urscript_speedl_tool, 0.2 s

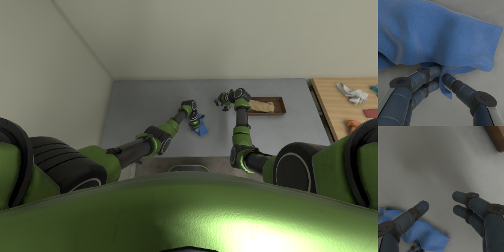R 228 870 484, 0 99 11, 86 6 -51, 35, tips 0 -27 145, 12 25 147, -12 25 146. L 35 967 356, 0 100 0, 51 0 -86, 1, tips 0 10 146, 12 -8 147, -12 -8 147. Base. Head 0 69. Camera 1802, 0 93 36, 100 0 0

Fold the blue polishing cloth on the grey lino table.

speedl(in_tool([0.000, 0.000, 0.000, 0.00, 0.00, 0.00]), a=5) # right
rq_move(185) # right
set_thumb([0.000, 0.000, 0.000]) # right
set_index([0.000, 0.000, 0.000]) # right
set_middle([0.000, 0.000, 0.000]) # right
speedl(in_tool([0.002, 0.004, -0.053, 0.00, 0.00, 0.00]), a=5) # left
rq_move(255) # left
set_thumb([0.000, 0.000, 0.000]) # left
set_index([0.000, 0.000, 0.000]) # left
set_middle([0.000, 0.000, 0.000]) # left
set_base([0.000, 0.000, 0.00])
set_head([0.00, 0.00])
